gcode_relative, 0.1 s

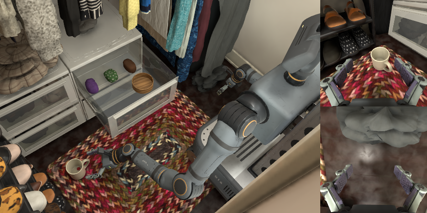R 388 -260 59, 25 4 -97, 5 -100 -3, 106. L 416 651 159, 45 78 -45, 85 -52 -6, 106. Camera -84 706 1378, 39 -37 -85, -61 -79 6

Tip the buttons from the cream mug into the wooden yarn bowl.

G4 P0
